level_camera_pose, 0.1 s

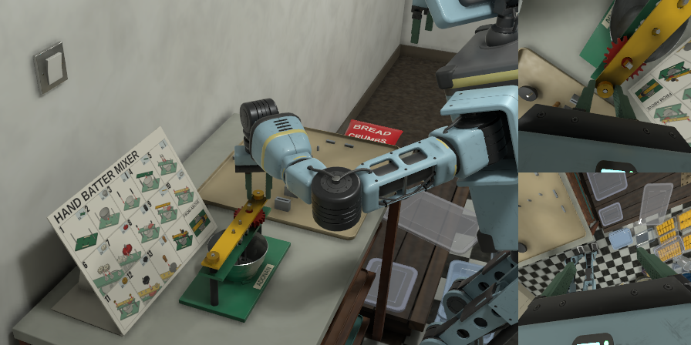R 478 722 1909, 0 100 0, 52 0 86, 110. L 4 916 1357, 0 100 0, -100 0 -6, 34. Base. Camera 1067, 0 53 85, 100 -1 0
R619680727500600500552500586110 L501729589500600500400500494034 B500500500

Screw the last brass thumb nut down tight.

L501729589500600500400500494023
